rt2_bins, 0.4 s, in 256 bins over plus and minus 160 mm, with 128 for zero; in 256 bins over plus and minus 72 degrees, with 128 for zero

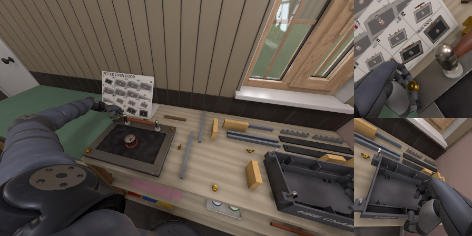R 440 -361 182, 0 0 -100, 99 -16 0, 18, tips 17 24 106, 17 70 107, 7 44 74, -10 40 66, -21 39 60. L 481 701 27, 0 0 -100, -100 -7 0, 11, tips 18 -28 107, 18 -64 108, 7 -45 63, -10 -43 56, -22 -41 51. Base. Head 28 42. Camera 124 39 597, 66 35 -67, 47 -88 0

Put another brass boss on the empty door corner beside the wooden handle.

0 128 128 128 128 128 128 208 128 128 128 128 128 128 128 128 128 128 128 128 128 128 128 128 128 128 128 128 128 234 128 130 129 127 124 130 128 128 128 128 128 128 128 128 128 128 128 128 128 128
